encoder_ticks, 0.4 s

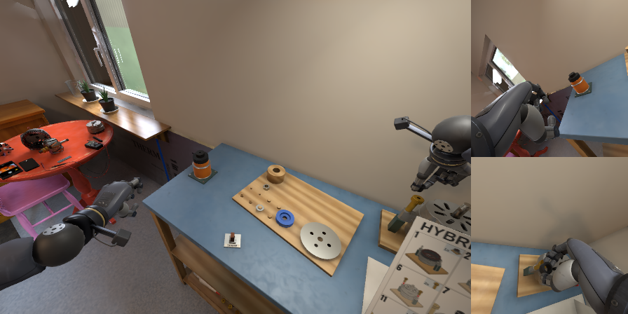R joints 105 87 -97 107 56 -96 87, 451 -559 242, 0 0 -100, 33 -94 0, 19, tips 15 29 124, 24 64 125, 6 63 125, -10 43 56, -22 42 51. L joints 63 75 -84 129 -5 -42 87, 539 242 177, 56 -12 -82, -80 18 -57, 16, tips 17 -25 106, 17 -68 108, 6 -44 74, -10 -40 66, -22 -39 60. Torso joints 753. Base. Camera 137 -9 618, 79 -8 -60, -10 -99 0
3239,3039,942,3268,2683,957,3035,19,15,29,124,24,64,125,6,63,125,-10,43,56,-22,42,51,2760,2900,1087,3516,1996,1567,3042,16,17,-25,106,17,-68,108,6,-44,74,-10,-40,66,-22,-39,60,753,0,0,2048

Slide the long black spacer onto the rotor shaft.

3239,3153,987,3215,2674,1012,2871,4,16,42,121,23,58,124,6,57,123,-10,43,56,-22,42,51,2760,2900,1087,3516,1997,1567,3042,16,17,-25,107,17,-68,108,6,-44,73,-10,-40,66,-21,-39,60,753,0,0,2048
